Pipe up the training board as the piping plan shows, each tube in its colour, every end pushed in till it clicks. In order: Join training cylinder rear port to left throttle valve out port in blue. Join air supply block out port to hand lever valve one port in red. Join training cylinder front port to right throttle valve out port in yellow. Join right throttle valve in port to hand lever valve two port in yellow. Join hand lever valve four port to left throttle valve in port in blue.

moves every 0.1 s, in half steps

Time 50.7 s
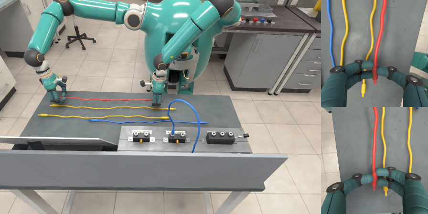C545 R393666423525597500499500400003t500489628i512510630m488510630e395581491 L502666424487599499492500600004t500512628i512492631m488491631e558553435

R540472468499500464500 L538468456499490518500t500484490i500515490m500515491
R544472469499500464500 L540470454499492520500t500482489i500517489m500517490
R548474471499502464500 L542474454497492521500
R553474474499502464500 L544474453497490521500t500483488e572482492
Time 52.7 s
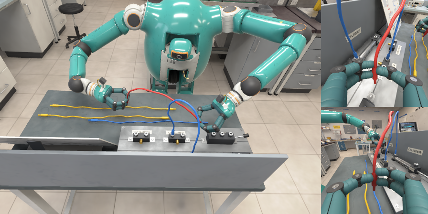C545 R479642399596514476476498403003t500489628i512510630m488510630e404633486 L547637364425552460454502589003t500511628i512492632m488491631e642579435

R600494482496512488500e526534482 L515494465489490520500
R600494480496512488500e527530474 L514494470487490520500
R600496478497512490500 L514496474487490520500
R600498476497514492500 L517498475487490520500
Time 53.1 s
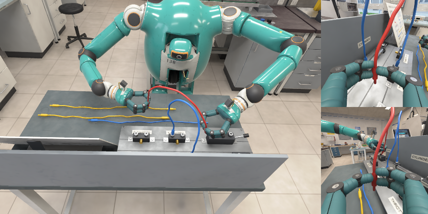C545 R502640394594505467467498405003t500489628i512510630m488510630e411641481 L551636357422537450447503585003t500511628i512492632m488491631e647593438

R598496476497514494500 L517498477487492520500
R600498476497516494500 L520500481486492518500
R599500472497516494500 L522502483484490518500
R599500470497516496500e527480421 L522502483485490520500
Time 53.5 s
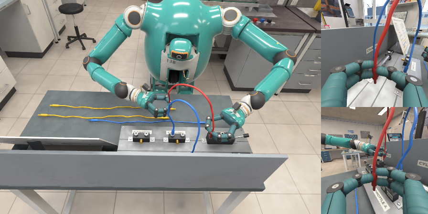C545 R524639387590500457457498410003t500489628i512510630m488510630e419645470 L556636352422520441440503580003t500511628i512492632m488491631e649611443

R599500470498516498500 L526504484484490518500
R597500470498518498500e530424385 L532502485484490518500
R594502468498518498500e548428386 L538502484486492516500
R592506465500514500500e569452403 L544504484488492514500
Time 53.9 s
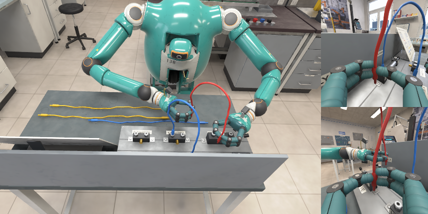C545 R546639380584497446446497416003t500489628i512510630m488510630e427633447 L565636348425504434435503575003t500511628i512492632m488491631e647631451

R592508465500510500500e582476424 L548506483490494512500
R592504465500508502500e589490441 L552504482
R592504467500504502500e590498455 L554506482496498503500
R585504472e584500466 L552504484
